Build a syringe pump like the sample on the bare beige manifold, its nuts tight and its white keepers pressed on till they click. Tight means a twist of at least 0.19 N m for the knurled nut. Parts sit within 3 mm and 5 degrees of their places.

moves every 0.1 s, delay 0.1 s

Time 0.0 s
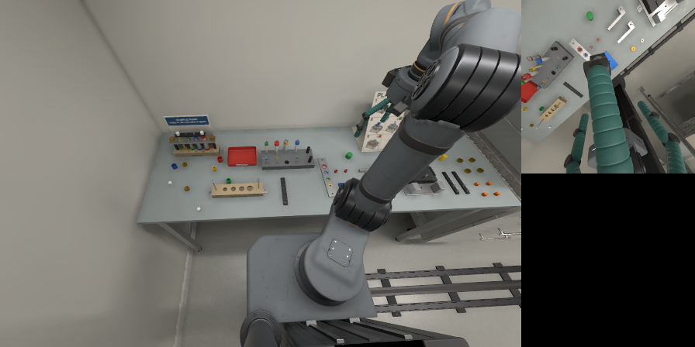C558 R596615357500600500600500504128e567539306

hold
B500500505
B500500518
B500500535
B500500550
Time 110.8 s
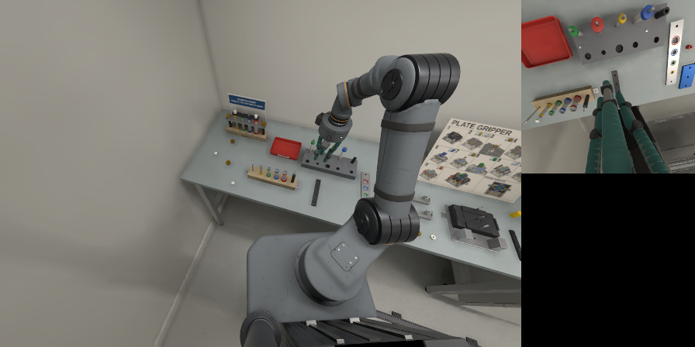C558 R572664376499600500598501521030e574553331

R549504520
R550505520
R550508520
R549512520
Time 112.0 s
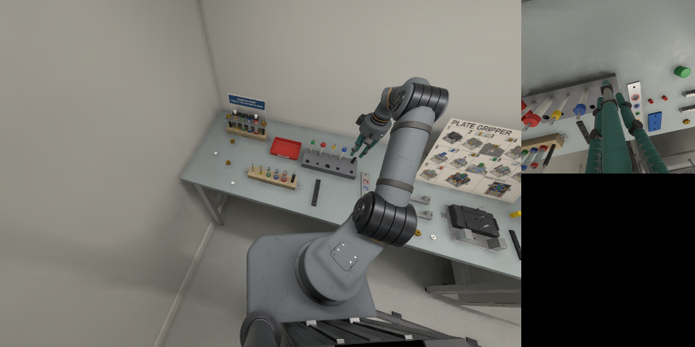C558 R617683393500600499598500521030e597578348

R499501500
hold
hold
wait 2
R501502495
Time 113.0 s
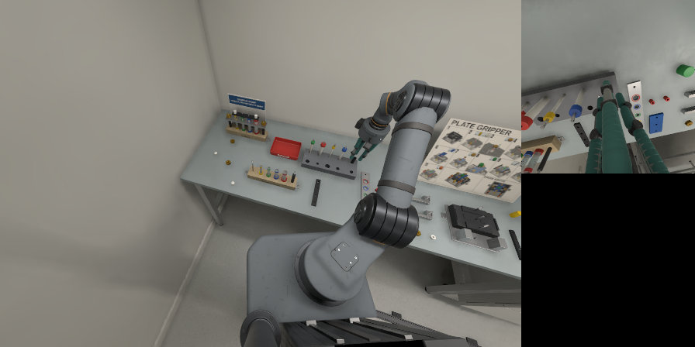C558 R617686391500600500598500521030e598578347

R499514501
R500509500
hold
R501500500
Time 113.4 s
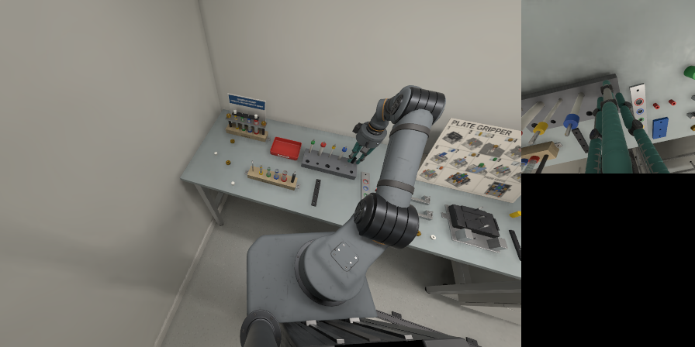C558 R617692391500600500598500521030e598581348

hold
R500500500500500500477
hold
hold
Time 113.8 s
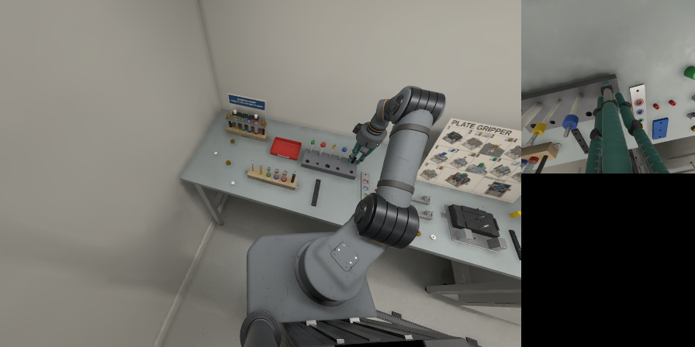C558 R617692391500600500598500521023e598581348

hold
hold
hold
hold
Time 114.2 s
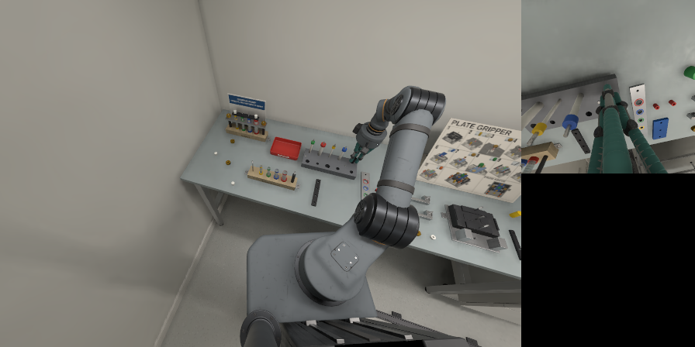C558 R617692391500600500598500521013e598581348

hold
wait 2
R500490500
R500481500
R500478500
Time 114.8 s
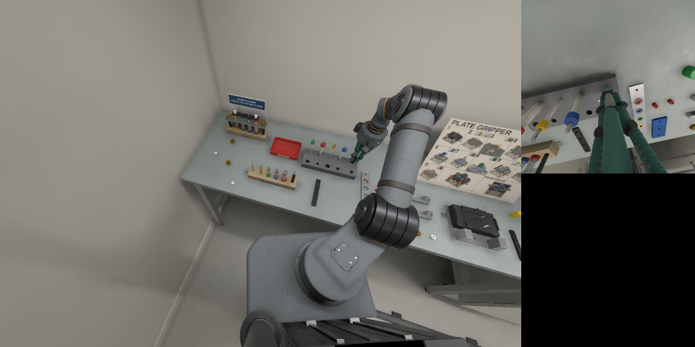C558 R617688391500600500598500521013e598579347

R499478500
R497475500
R494470499e495485490
R484463498
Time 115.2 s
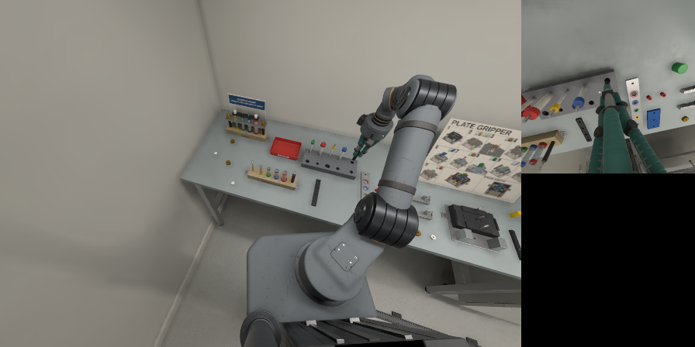C558 R616676390500600500598500521013e596572343

R473459496
R461464495
R454472495
R449480495
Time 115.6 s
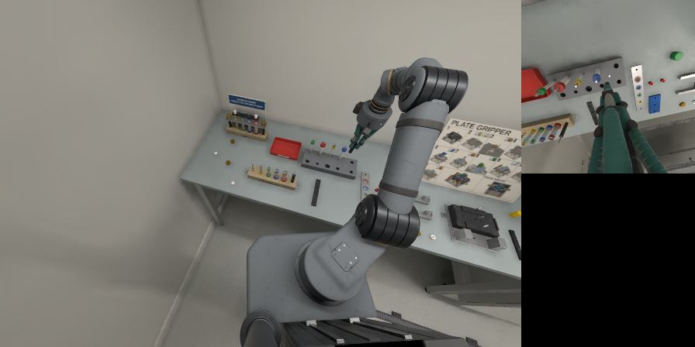C558 R603662389501600501598499521013e589563339

R447486494
R446491494499500501500
R445495494
R445498494
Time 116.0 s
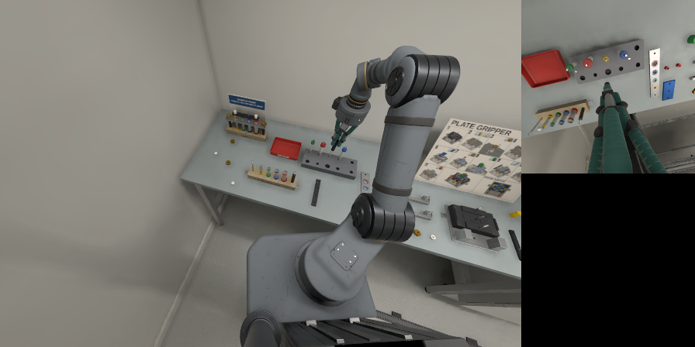C558 R577656387500600500598500521013e573554335

R445500495
R445501494
R445502494
R445503494e474502501
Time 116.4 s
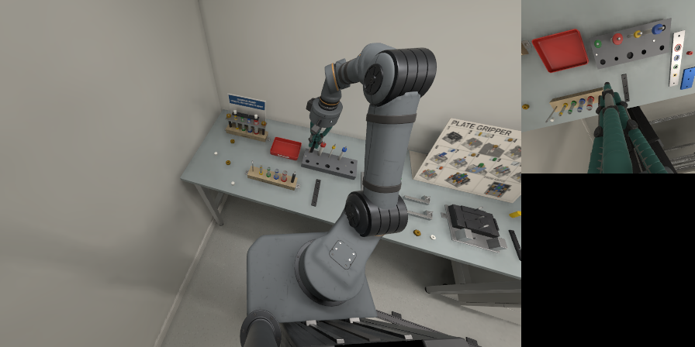C558 R553656385500600500598500521013e560552335

R445504494
R446504494
R446504494
R445504494
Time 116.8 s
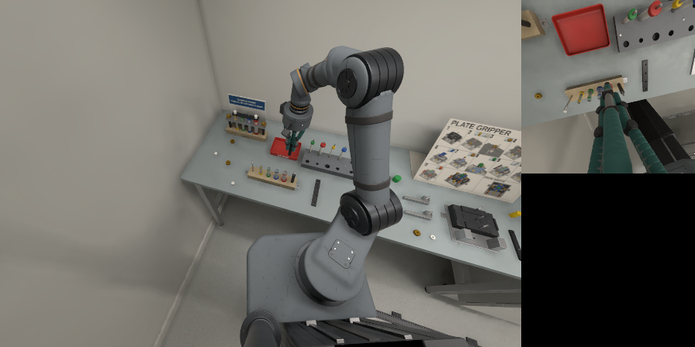C558 R531658383500600500598500521013e551553336

R446503494
R446503494
R447503495
R453504496
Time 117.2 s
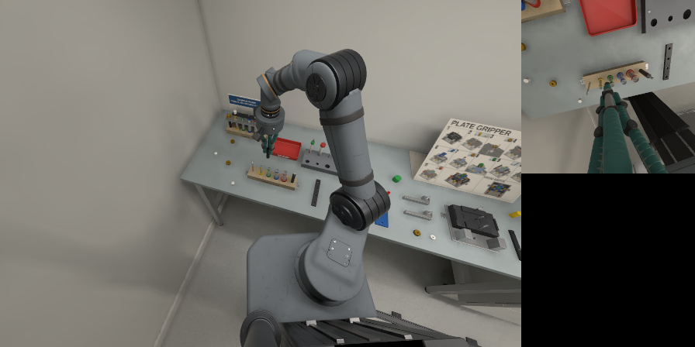C558 R504660380501600500598499521013e532556338

R463504496500500501500
R477504497
R489504499
R497504500
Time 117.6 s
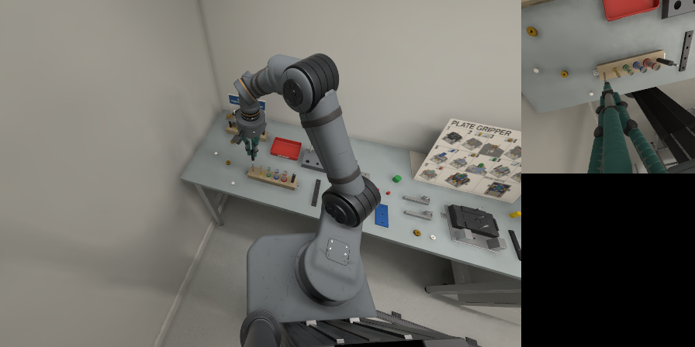C558 R493662379500600500598500521013e525558339

hold
R500501500
R500501500
hold
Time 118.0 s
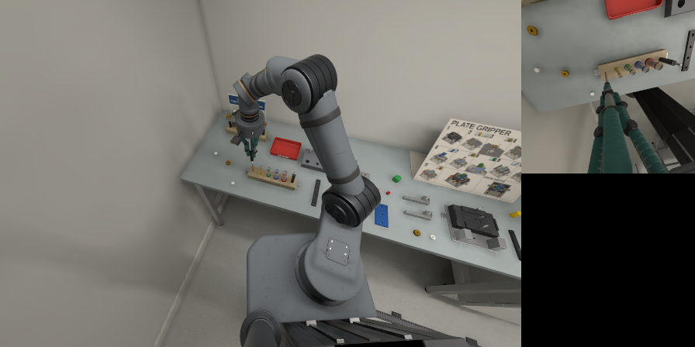C558 R493663379500600500598500521013e524559339

hold
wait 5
R501502501
R501505502499499500500
R501505502
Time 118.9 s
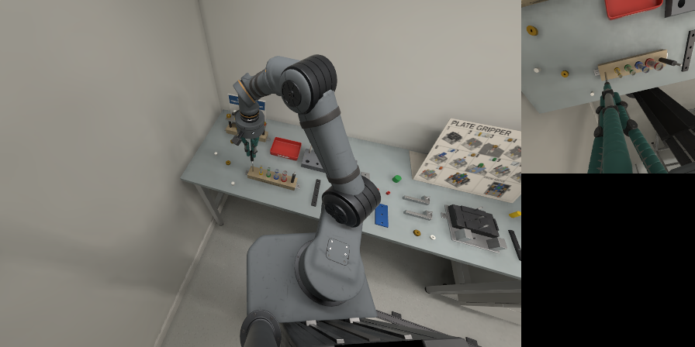C558 R493663379500600500598500521013e524559339

R500504501500500500500
R500503500
R500503499
R500504500
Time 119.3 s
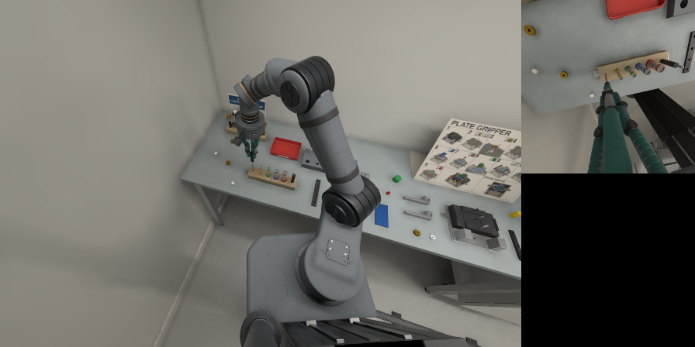C558 R493665380500600499598500522013e524560341

R500504500
hold
hold
hold
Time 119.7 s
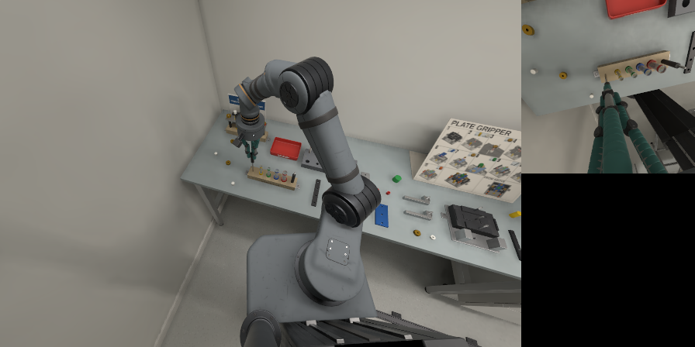C558 R493666380500600499598500522013e524560341

R500507500
R500516500
R500522500
R501525500
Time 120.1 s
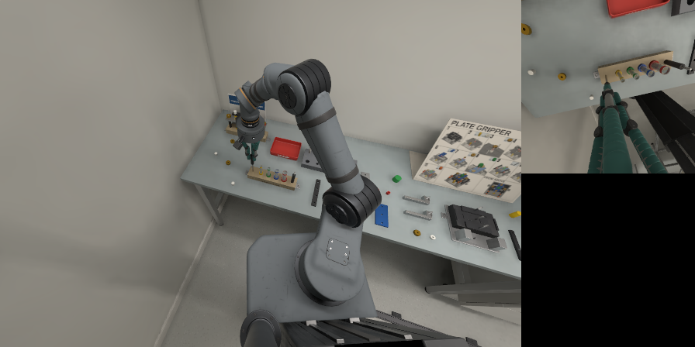C558 R493671380500600499598500521013e523562342

R500525500
R500525500
R500523500
R500519500
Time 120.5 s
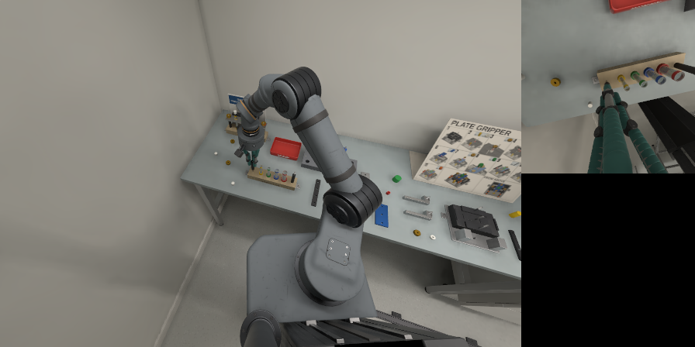C558 R493682380500600499598500522013e520568345

R500511500
R500505500500500500514
R500502500500500500508
hold
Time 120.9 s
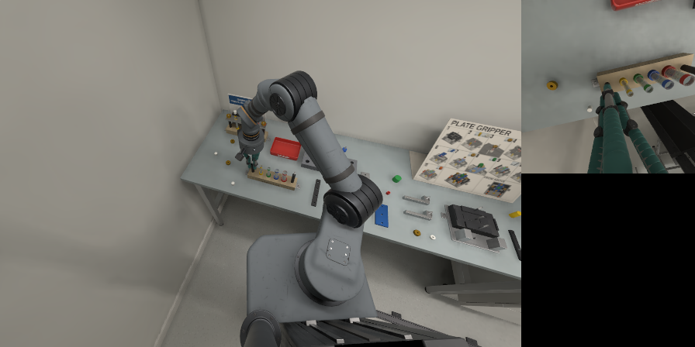C558 R493687380500600499598500522018e519571347

hold
hold
hold
R500491500
R500481500e506490493
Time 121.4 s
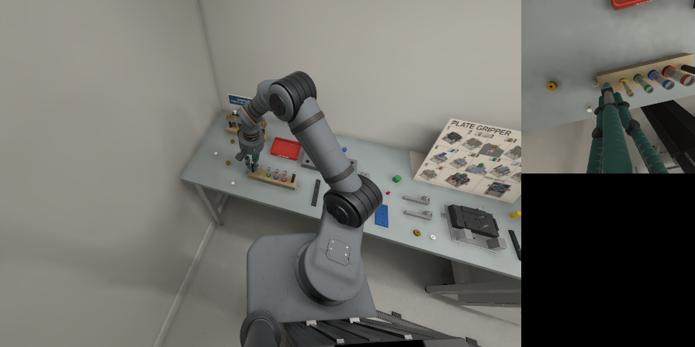C558 R493686379500600499598500522021e519570347

R500474499e508488491
R501473499
R504477499500498500500
R508483499500496500540
